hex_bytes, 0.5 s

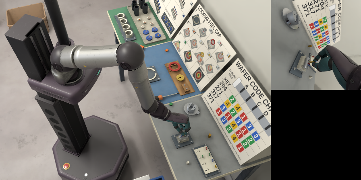R 201 1200 602, 30 79 -53, 95 -19 25, 0, tips 15 40 124, 17 53 125, 6 44 67, -10 41 60, -22 41 54. Base. Camera 1275, -2 81 58, 100 3 0

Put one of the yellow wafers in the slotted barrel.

83B7F3848800800800FF4800800800800800800800800800800800800800800800800800800
